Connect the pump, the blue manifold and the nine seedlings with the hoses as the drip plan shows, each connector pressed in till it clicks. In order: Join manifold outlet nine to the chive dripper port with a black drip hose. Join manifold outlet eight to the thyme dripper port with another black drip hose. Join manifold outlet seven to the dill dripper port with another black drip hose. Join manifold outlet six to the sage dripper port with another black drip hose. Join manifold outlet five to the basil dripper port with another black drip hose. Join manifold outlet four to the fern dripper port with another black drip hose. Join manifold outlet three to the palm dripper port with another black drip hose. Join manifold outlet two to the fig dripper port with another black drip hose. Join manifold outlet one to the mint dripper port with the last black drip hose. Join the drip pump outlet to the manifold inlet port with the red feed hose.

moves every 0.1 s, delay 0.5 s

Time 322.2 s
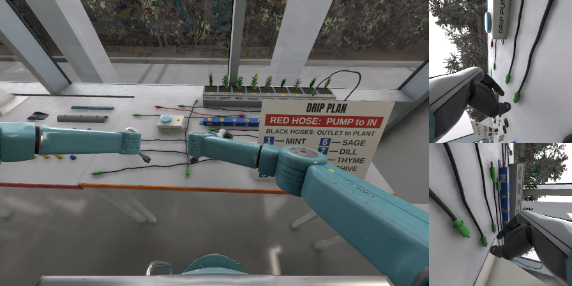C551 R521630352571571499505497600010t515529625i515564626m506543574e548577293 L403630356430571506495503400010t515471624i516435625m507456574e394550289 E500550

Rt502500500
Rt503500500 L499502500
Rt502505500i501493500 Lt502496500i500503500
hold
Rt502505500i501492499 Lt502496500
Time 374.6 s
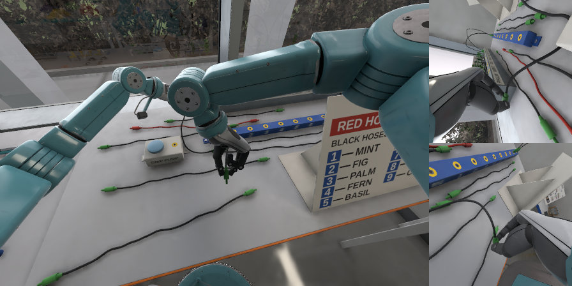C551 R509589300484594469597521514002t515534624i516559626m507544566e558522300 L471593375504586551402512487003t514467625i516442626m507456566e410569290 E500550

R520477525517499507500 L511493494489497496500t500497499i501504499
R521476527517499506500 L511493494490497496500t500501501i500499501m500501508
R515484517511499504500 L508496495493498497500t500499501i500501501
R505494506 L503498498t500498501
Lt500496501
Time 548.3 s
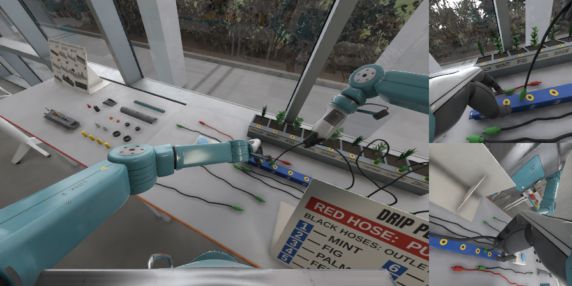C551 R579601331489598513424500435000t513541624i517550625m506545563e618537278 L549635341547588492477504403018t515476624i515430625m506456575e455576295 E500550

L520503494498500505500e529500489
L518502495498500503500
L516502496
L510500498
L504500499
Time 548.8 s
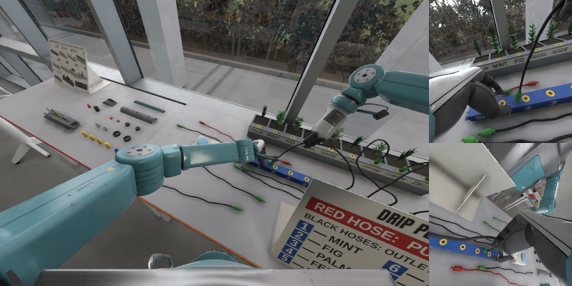C551 R579601331489598513424500435000t513541624i517550625m506545563e618537278 L554636340544589491478501402018t515476624i515430625m506456575e460576294 E500550

hold
hold
hold
Lt500495500i500505500
hold
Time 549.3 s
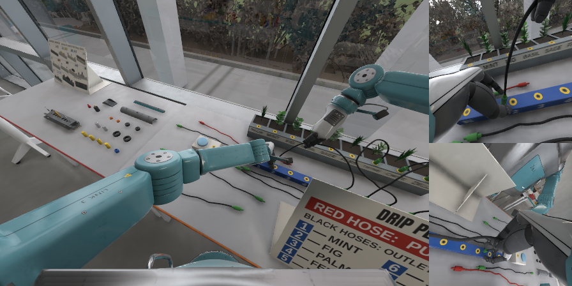C551 R579602331489598513424500435000t513541624i517550625m506545563e618537278 L561637338541590489478498402018t515476624i515430625m506456575e471575289 E500550

Li500505500
Lt500496500i500505500
Lt500497500i500505500
Lt500496500i500505500
Lt500496500i500505500
Lt500496500i501505500
Lt500496500i501506500
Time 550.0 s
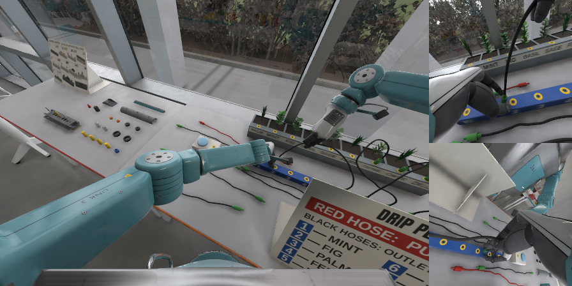C551 R579601331489598513424500435000t513541624i517550625m506545563e618537278 L561637338541590489478498402011t515472624i515435625m506456575e471575289 E500550

Lt500498499i500504498m500500499
Lt501494498i501507497m500500497
Lt501491497i501508496
Lm500500497
Lt501491498i501508498m500500497
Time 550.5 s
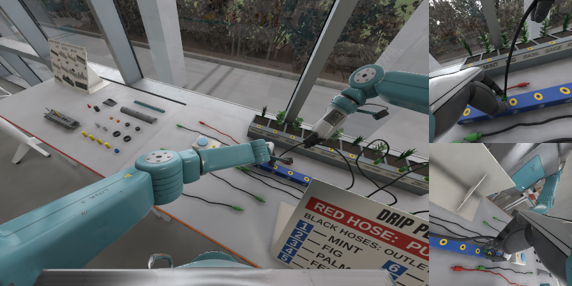C551 R579602331489598513424500435000t513541624i517550625m506545563e618537278 L561637338541590489478498402004t515468624i516441626m506456575e471575289 E500550

Lm500500497
Lm500500497
hold
Lm500500497
hold
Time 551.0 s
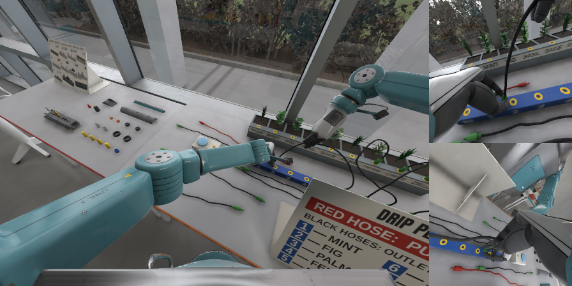C551 R579601331489598513424500435000t513541624i517550625m506545563e618537278 L561637338541590489478498402002t515467624i516443625m506456572e471575289 E500550

hold
Rt502504499i500498499m500500502 Lt501491497m500500497
Rt502490500i499512501m500499506
Rt502481500i498525501m500497509
Rt501481500i498521500m500499508 Lm500499498
Rm500499504
Ri500504499m500500502
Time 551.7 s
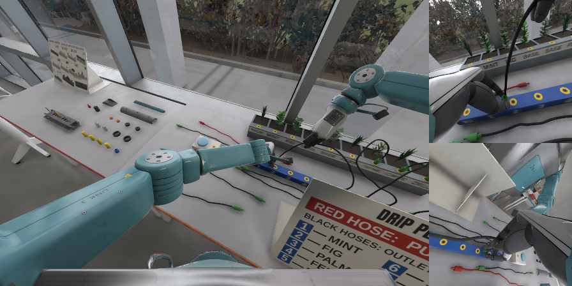C551 R579601331489598513424500435000t513541624i517550625m506545563e618537278 L561637338541590489478498402002t515467624i516443626m507456566e471575289 E500550

Rm500501502
hold
hold
R500498500 L500499500
R500488500 L500496500
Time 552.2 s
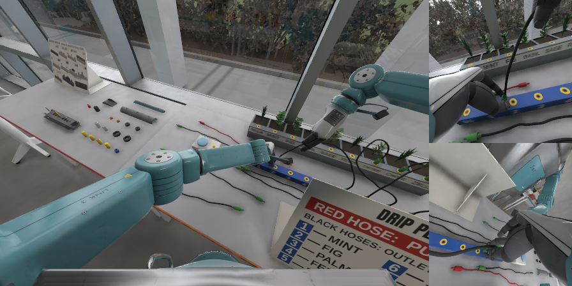C551 R579601331489598513424500435020t515522624i515572626m507543572e618537278 L561637338541590489478498402003t515466624i516442626m507455563e471575289 E500550

R500475500 L500493500
R500463500 L500491500
R501457499e501482498 L500489500
R505458498e502482495 L500487500
R508462497e502486495 L500486500
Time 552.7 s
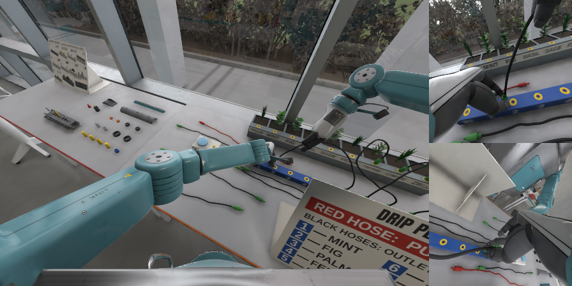C551 R579601331489598513424500435023t515520624i515573625m507544574e618537278 L561637338541590489478498402003t515466624i516442626m507455563e471575289 E500550

R511469496e502489494 L500487500
R512475496 L500488500
R510481497 L500491500
R507485498 L500492500
R504492498
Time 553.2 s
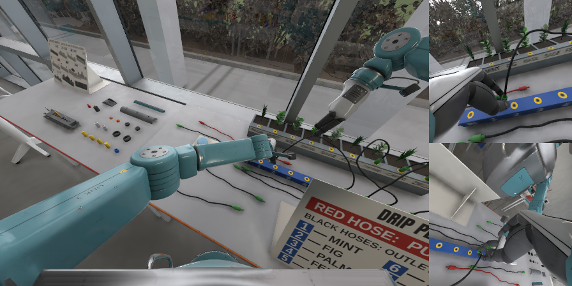C551 R581581331489598514424500435023t515520624i515573625m507544574e619529276 L561631338541590489478498402003t515466624i516442626m507455563e470573291 E500550

hold
L501500500
hold
hold
hold
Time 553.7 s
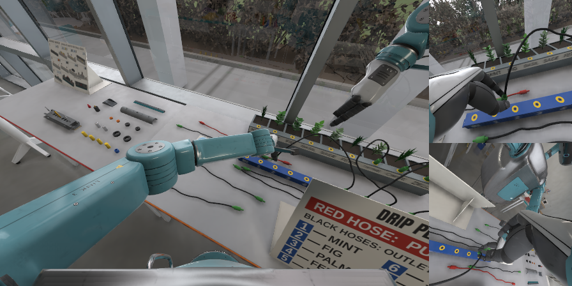C551 R586570329488598513424500435023t515520624i515573625m507544574e620526274 L561626338541590489478498402003t515466624i516442626m507455563e468571293 E500550

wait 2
L499500501
L497500501500499501500 B500500498
L496500502 B500499496
L495500502500499500500 B500499495
L493500502 B500499494
L491500503500498500500 B500499492
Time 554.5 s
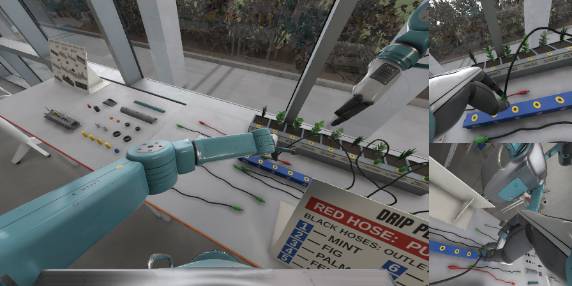C551 R586569329489598513424500435023t515520624i515573625m507544574e620526273 L561626338541590489478498402003t515466624i516442626m507455563e468571293 E500550

L489500504500498500500 B500498491
L489500504500498500500 B500498490
L487500505500497500500 B500498488
L486500505500497500500 B500497487
L484500505500497500500e485499506 B500497486
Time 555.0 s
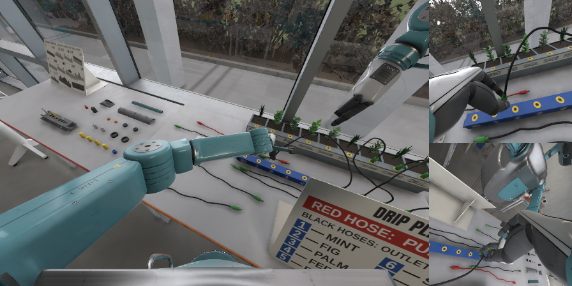C551 R586570329488598513424500435023t515520624i515573625m507544574e620526273 L559626339541591490479498402003t515466624i516442626m507455563e466572294 E500550

L483500505500497500500 B500497485
L481500506500497500500 B500497484
L479500506499496500500t500492498i501509497 B501497483
L479500505499496500500 B501497481
L478501505500496500500 B500496480
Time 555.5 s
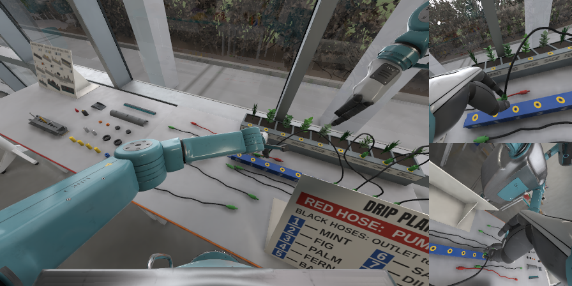C551 R586569329489598513424500435023t515520624i515573625m507544574e620526273 L552626341541591492484498401003t515466624i516442626m507455563e460573295 E500550

L477500505500496500500 B500496480
L476500505500496500500 B500496480
L475500505500495500500e479499501 B500496479
L474500505500495500500e479498501 B500496478
L473500504500495500500e478499500 B500496477
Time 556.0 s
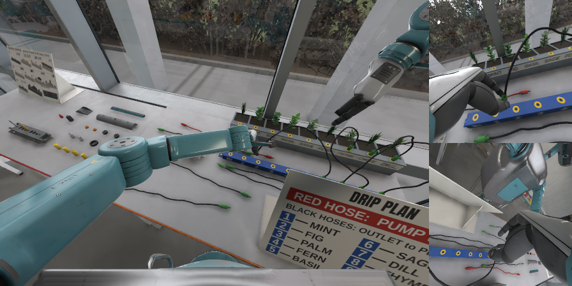C551 R586569329489598513424500435023t515520624i515573625m507544574e620526273 L542626344542591494491498400003t515466624i516442626m507455563e451573298 E500550

L473500504500495500500 B500495477
L472500504500495500500 B500495476
L472500503500495500500 B500496476
L471501502499495501500 B500496476
L471501502499495500500 B500495476
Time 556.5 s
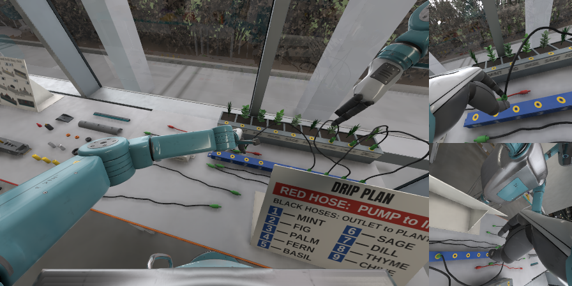C551 R586569329488598513424500435023t515520624i515573625m507544574e620526273 L529626347542591498499498400003t515467624i516442626m507455563e440574298 E500550

L472500502500495500500e478498496 B501495476
L472500501500495500500e478497496 B501496476
L472500500500495500500 B500496477
L472500499500495500500 B500495477
L473499499500495500500 B500495477
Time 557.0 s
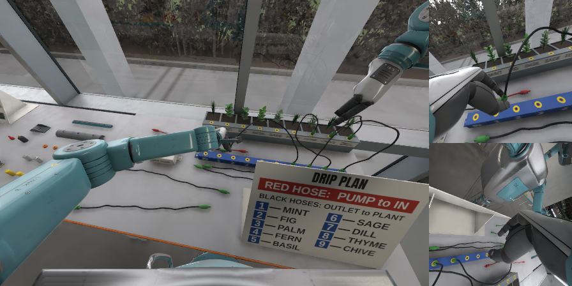C551 R586569329488598513424500435023t515520624i515573625m507544574e620526273 L514626349542591502508498400003t515467624i516442626m507455563e428575297 E500550

L473500499500495500500 B500496477
L473501498500495500500 B500496478
L474500498500496500500e482496493 B500496478
L476500498500496500500e483495493 B500496479
L477500497500496501500e483496492 B500496480
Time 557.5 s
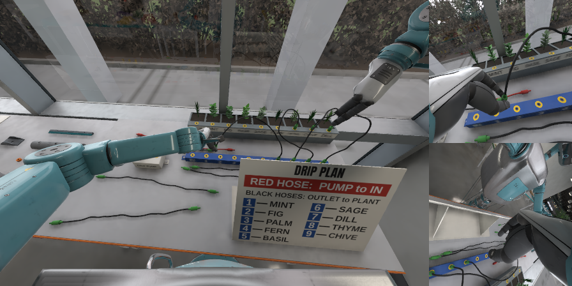C551 R586569329489598513424500435023t515520624i515573625m507544574e621526273 L499626350542590506518498402003t515467624i516442626m507455563e416574294 E500550

L477501497499495500500e484498492 B500496481
L478500497500496500500 B500497481
L479500497500496500500 B500497482
L481500496500496500500 B500497484
L482500496500497500500 B501497485
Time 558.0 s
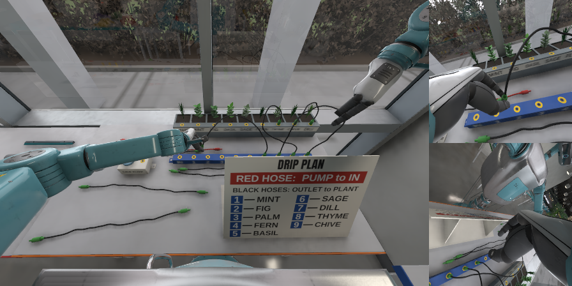C551 R586569329488598513424500435023t515520624i515573625m507544574e620526273 L485626349542590509526498403003t515467624i516442626m507455563e406573289 E500550

L483500497500497500500 B501497486
L485500497 B500497487
L487500497500498500500 B500498488
L488500497500497500500 B500498489
L489501497 B500498491
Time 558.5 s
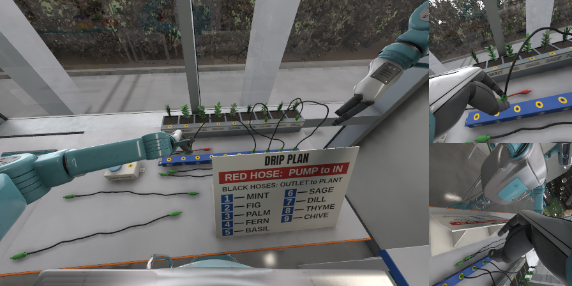C551 R586569329488598513424500435023t515520624i515573625m507544574e620526273 L474626347541591513534498406003t515467624i516442626m507455563e398572285 E500550

L491500498500498500500 B500499492
L493499498 B500499494
L494500499t502492498 B500499495
L496501499e498496500 B500499496
L498500499500499500500
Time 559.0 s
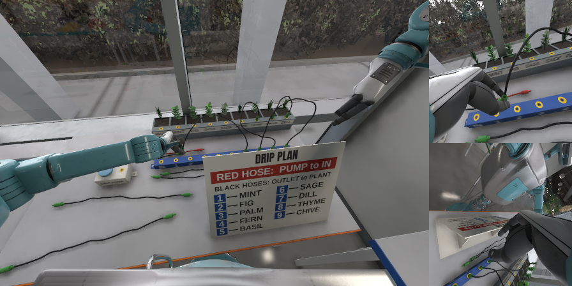C551 R586569329488598513424500435023t515520624i515573625m507544574e620526273 L466626346540590515538498407003t515467624i516442626m507455563e393572281 E500550

L499499500
L499500500
hold
hold
R500500501500501500500 L501499501
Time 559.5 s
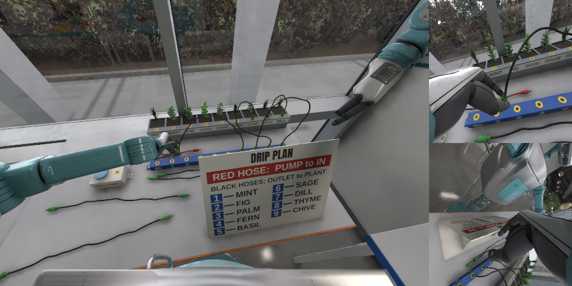C551 R586569329489598513424500435023t515520624i515573625m507544574e620526273 L462626345540590515540498408003t516467624i516443626m507455563e390571279 E500550

R498500503502507499500 L504492505501499499500
R496500507504513498500 L509486509501498497500
R496499510506516498500 L514489513502498496500
R495499512506517498500 L516495517502498496500
R494499514506518498500 L516499518502498496500
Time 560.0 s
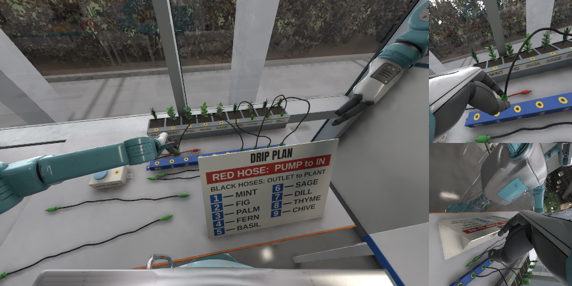C551 R586569329489598513424500435023t515520624i515573625m507544574e620526273 L462626345540590516540498409003t516467624i516443626m507455563e390570279 E500550

R493500515506518497500 L516501517502497496500
R493500515506518497500 L515502515502497496500
R493501515507518498500e503497494 L513501514502498497500
R493501515507518498500e502495495 L511501513502498497500
R493501515506518498500e501495496 L511501512503498496500
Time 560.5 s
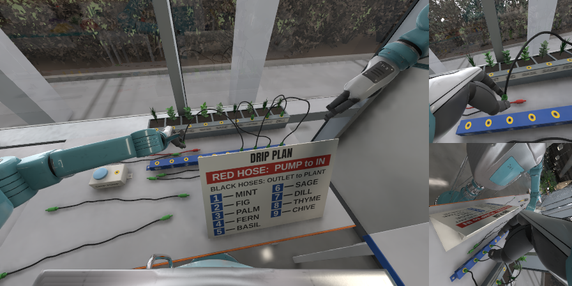C551 R584569334497597523410508456023t515520624i515573625m507544574e623526270 L468621352544588519543498410003t516467624i516443626m507455563e394571282 E500550

R493502516506518498500 L510501511503499496500
R493502517506518498500 L508500510502499497500
R493502517506518498500 L507500509502498497500t500492498i502509497
R493502517506518497500 L507501508503498497500
R493503517506518497500 L507501507503499497500e506501503
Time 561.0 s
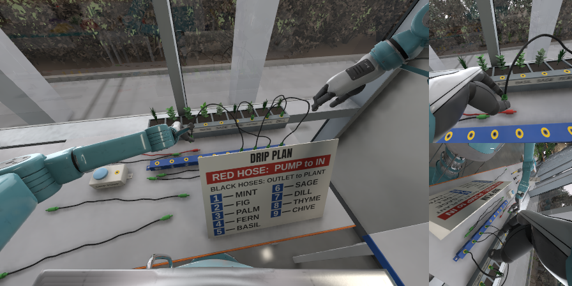C551 R581569343511594532402516489023t515520624i515573625m507544574e624524268 L476622359549584524547498412003t516467624i516443626m507455563e402574286 E500550

R493503517507518498500 L505500506502500498500e504500503
R493503518507518498500 L505499506502500498500e504502502
R493503518506518498500 L505499506503499497500e505503501
R493503518506518498500 L505499507503499497500e506503501
R493502518506518497500 L506499508502500498500
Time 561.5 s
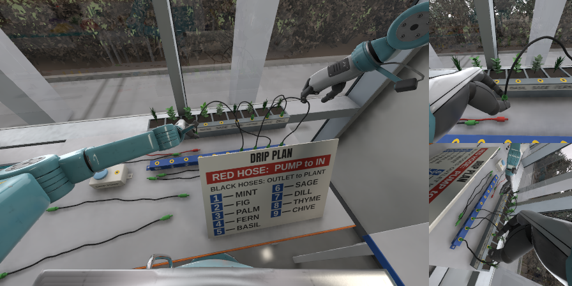C551 R578570352527589536405520524023t515520624i515573625m507544574e622522269 L480622364553580529549499413003t516467624i517443626m507455563e406577288 E500550

R493502518506518497500e480488517 L507498508502500498500
R493502519506519498500 L508497509503500498500
R493501519506519498500 L509496511503500497500
R494501519506518498500 L511495512502500497500
R494500519506518497500 L512494513502500498500
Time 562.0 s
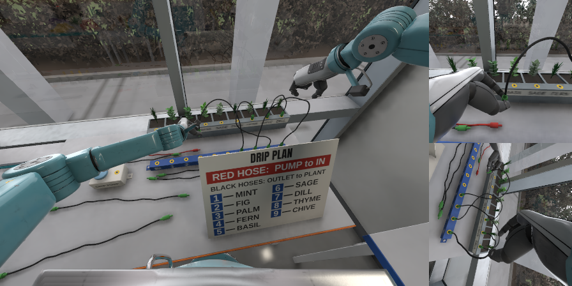C551 R575572361543584534419519556023t515520624i515573625m507544574e617518275 L483622368556576533550500413003t516467624i517443626m507455563e409577289 E500550

R494499519506518497500 L513492515503500499500
R493499520506518497500 L515491517503500499500
R493498520506518498500 L517490518503501498500
R493497520506518498500 L519489520503501498500
R494497520506518497500 L520489521503501499500e525490512
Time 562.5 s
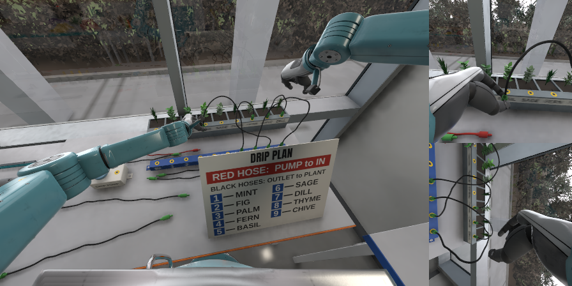C551 R572572371556579525443515581023t515520624i515573625m507544574e605514285 L488619374560572535550502413003t516467624i517443626m507455563e414578290 E500550

R494498520506518497500 L521494522502502499500
R495500519506517497500 L521501522502502499500
R496503514505514498500 L518512517502501499500
R497504508503510498500 L513519511502500499500
R499503504502505499500 L507516504
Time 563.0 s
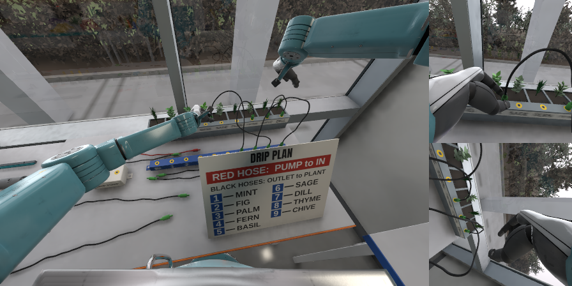C551 R569571381566574512474508596023t515520624i515573625m507544574e589515295 L497614384562568538548505413003t516467624i517443626m507455563e424577295 E500550

hold
hold
hold
hold
L503506503497500499500
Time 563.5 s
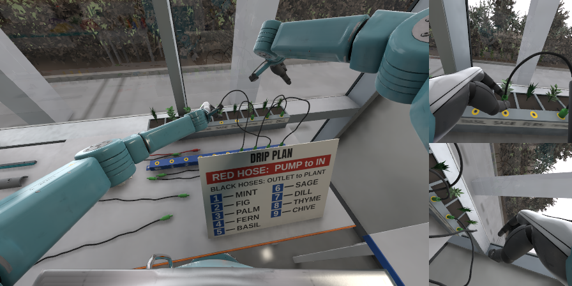C551 R567572388571571500500501600023t515520624i515573625m507544574e571521302 L506619392564566539547507412003t515467624i517443626m507455563e440575297 E500550

L506510505494500499500t502485495i502515494m500501501
L506509503495500500500t503477491i503523489
L502508501497500500500t503475490i504524488m500500501
L500508501t503475490i503525488
L500507500t504475490m500499499
L500506500m500500499
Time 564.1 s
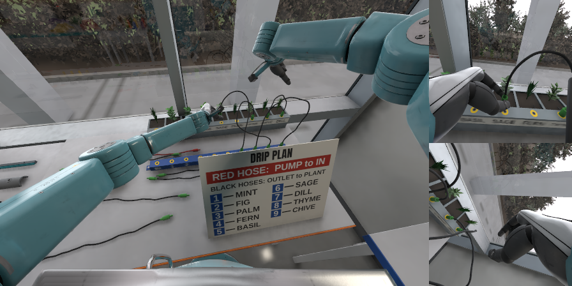C551 R567572388571571500500500600023t515520624i515573625m507544574e571522303 L507620393564566538547505412003t515467624i517443626m507455563e443575297 E500550

L500505500e503498501
L500506500e503497501
L499507500e503498501
hold
hold
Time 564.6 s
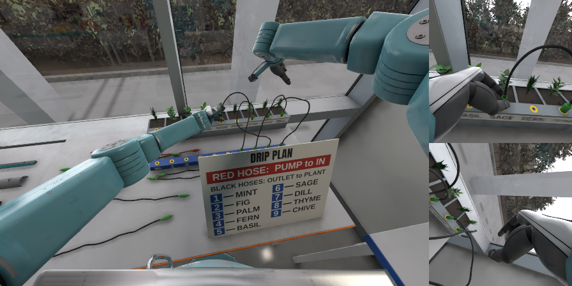C551 R567572388571571500500500600023t515520624i515573625m507544574e571522303 L508625393565568534547500412001t515466624i518444625m507455563e449574297 E500550

hold
L499499500
L499491500
L498487499
L496487498
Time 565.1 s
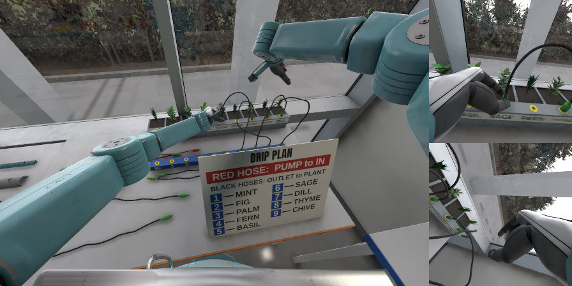C550 R567572388571571500500500600023t515520624i515573625m507544574e570522303 L509625394565567535546501411001t517466624i518444625m507455563e450573298 E500550

L496493497
hold
hold
hold
hold
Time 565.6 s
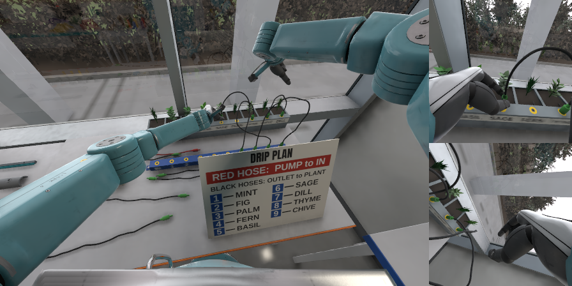C551 R567572388571571500500500600023t515520624i515573625m507544574e570522303 L508622393565568535547500412001t516466624i518444625m507455563e446572299 E500550

L501501500t505475490
L503503502498500500500
L505506503496500500500
L505507503
L502507502
L500507500
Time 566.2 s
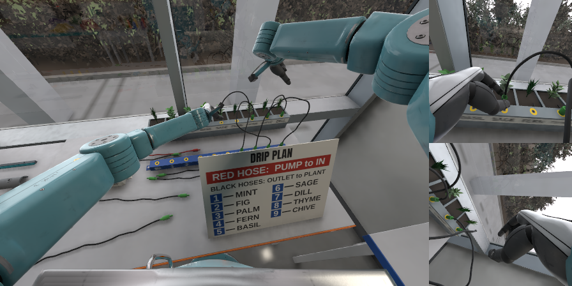C551 R567572388571571500500500600023t515520624i515573625m507544574e571522303 L507621393565568535547500412001t516466624i518444625m507455563e443572299 E500550

L500507500499500499500
L501507500
L500506500
L500505499
L500506499
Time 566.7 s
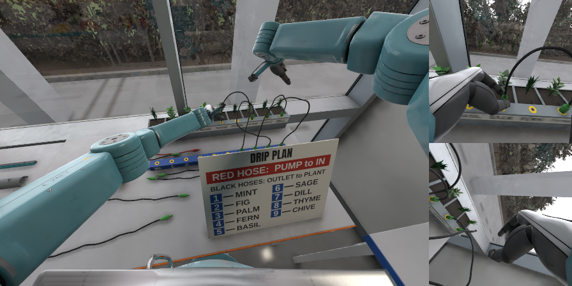C551 R567572388571571500500500600023t515520624i515573625m507544574e570522303 L509624394565569532547497412001t516466624i518444625m507455563e449571299 E500550

hold
hold
hold
L499507499
L499510499
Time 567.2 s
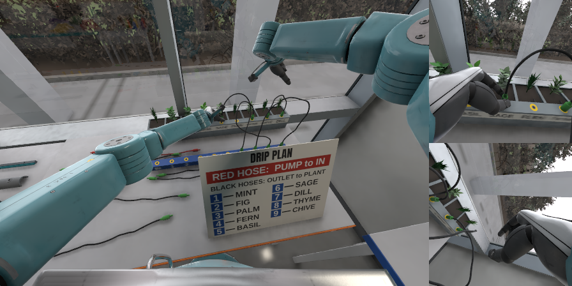C550 R567572388571571500500500600023t515520624i515573625m507544574e571522303 L509626394566569532547496412001t518466624i518444625m507455563e452572298 E500550

L500509499
hold
R500501501 L500505499
L500502500t501481493i501519492
L500501500t500494498i500507498
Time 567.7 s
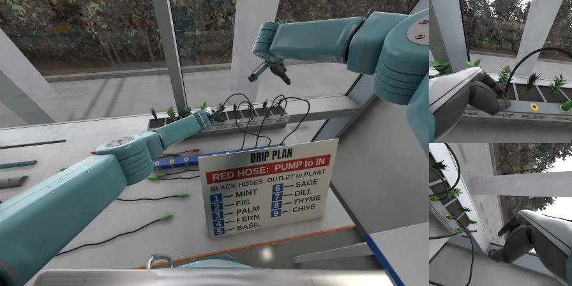C550 R567572388571571500500500600023t515520624i515573625m507544574e571522303 L509627394566568532547496412001t519466624i518444625m507455563e452572298 E500550

Lt500501500i501500500
Lt501501500i502499500
Lt501501500i501498500
L501501500t500502500i500498500
Lt500504500i500496500
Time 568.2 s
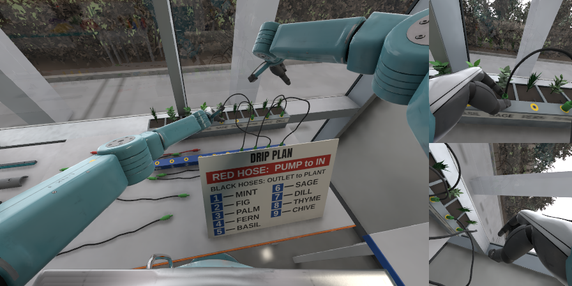C551 R567572388571571500500500600023t515520624i515573625m507544574e571522303 L509627394566569532547496412001t518466624i516443625m507455563e453572298 E500550

hold
Lt499501500i500497500m500501503
Lt498500500i499498500m500501507
Lt497500500i498499500m500502507
Lt497500500i498499500m500501507
